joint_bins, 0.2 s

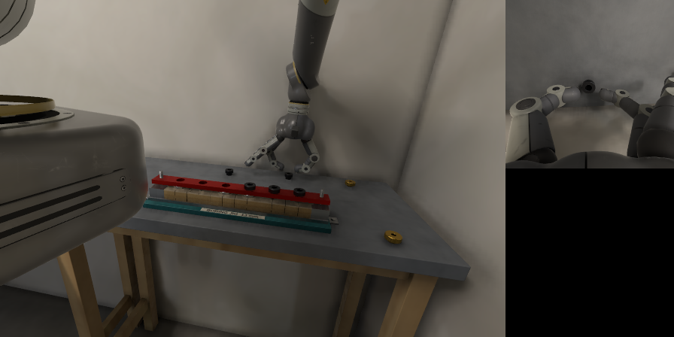R joints 33 57 39 86 -56 61 -101, 675 -68 31, -1 3 -100, -23 97 3, 30, tips 0 -28 158, 30 125 157, 0 25 160, -30 125 157. Torso joints 816. Base. Camera 15 -262 268, 85 41 -33, 45 -89 5

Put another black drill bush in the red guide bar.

127 130 127 128 127 126 129 50 128 128 128 128 128 128 128 128 128 128 128 128 128 128 128 128
